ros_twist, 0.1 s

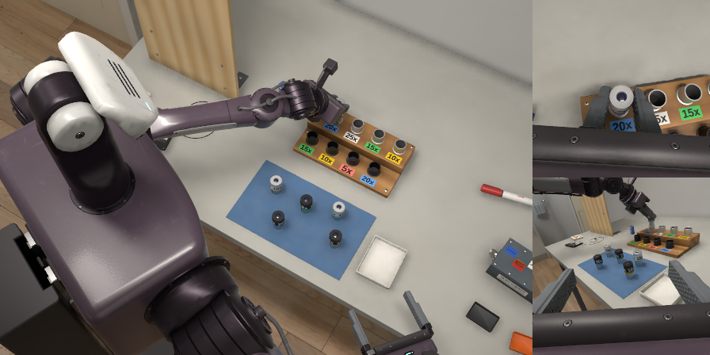R 399 -228 909, 26 96 -7, 96 -27 -11, 110. L 652 217 865, 67 10 -74, 14 -99 0, 27. Base. Camera 2 -448 2189, 26 40 -88, 81 -58 -2

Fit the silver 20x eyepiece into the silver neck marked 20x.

right_twist: {linear: {x: 0.000, y: 0.000, z: 0.000}, angular: {x: 0.00, y: 0.00, z: 0.00}}
right_gripper: {position: 0.110}
left_twist: {linear: {x: -0.006, y: -0.001, z: -0.010}, angular: {x: 0.01, y: -0.08, z: 0.00}}
left_gripper: {position: 0.000}
cmd_vel: {linear: {x: 0.000, y: 0.000}, angular: {z: 0.00}}
